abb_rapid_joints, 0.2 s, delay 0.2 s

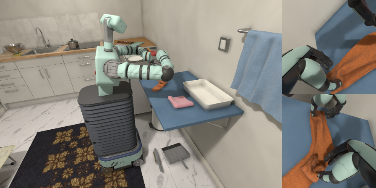R joints 86 47 -64 109 108 -99 68, 460 -56 920, -27 -24 -93, 69 62 -37, 24, tips 13 21 104, 18 57 106, 4 58 105. L joints 79 48 -67 125 85 -121 138, 474 86 901, 0 0 -100, -99 -13 0, 34, tips 13 -16 104, 18 -63 105, 3 -63 106. Torso joints 194. Base. Camera 69 -1074 1436, 17 84 -52, 97 -23 -7
T_ROB_R: MoveAbsJ [85.9,46.7,-64.3,109.1,107.6,-99.0,68.2], vmax, fine, tool0;
T_ROB_R: g_MoveTo 24.0;
T_ROB_R: Set_thumb [12.6,20.9,104.4];
T_ROB_R: Set_index [17.5,57.3,105.5];
T_ROB_R: Set_middle [3.8,57.6,105.2];
T_ROB_L: MoveAbsJ [78.9,47.9,-66.8,124.8,84.9,-121.2,137.6], vmax, fine, tool0;
T_ROB_L: g_MoveTo 34.2;
T_ROB_L: Set_thumb [13.0,-16.0,104.2];
T_ROB_L: Set_index [17.7,-62.8,105.5];
T_ROB_L: Set_middle [3.5,-62.9,105.5];
Set_torso [193.7];
Set_base [0.0,0.0,0.0];

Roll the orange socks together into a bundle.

T_ROB_R: MoveAbsJ [66.4,66.3,-54.3,139.0,82.9,-82.9,70.4], vmax, fine, tool0;
T_ROB_R: g_MoveTo 23.9;
T_ROB_R: Set_thumb [12.5,21.0,104.4];
T_ROB_R: Set_index [17.4,57.8,105.5];
T_ROB_R: Set_middle [3.4,58.2,105.9];
T_ROB_L: MoveAbsJ [68.1,64.5,-52.8,130.7,79.9,-96.9,97.1], vmax, fine, tool0;
T_ROB_L: Set_thumb [13.0,-15.5,104.5];
T_ROB_L: Set_index [17.7,-62.7,105.5];
T_ROB_L: Set_middle [3.5,-63.0,104.9];
